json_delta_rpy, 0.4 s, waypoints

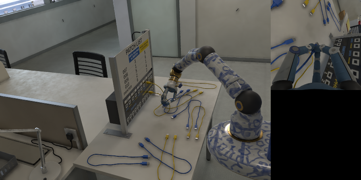R 530 -189 106, 12 78 -61, 90 17 40, 4, tips 0 -12 146, 3 1 141, -10 11 146. Base. Camera 64 1072 938, 41 -78 -47, -91 -41 -12

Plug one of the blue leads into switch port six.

{"arm": {"position": {"x": 12.0, "y": 4.0, "z": 25.6}, "rotation": {"roll": 4.5, "pitch": -0.4, "yaw": -28.7}, "grip": 0.00, "thumb": {"thumb_x": 0.0, "thumb_y": 15.4, "thumb_z": -8.7}, "index": {"index_x": -11.0, "index_y": -5.5, "index_z": -7.5}, "middle": {"middle_x": 19.0, "middle_y": -16.5, "middle_z": -14.5}}}
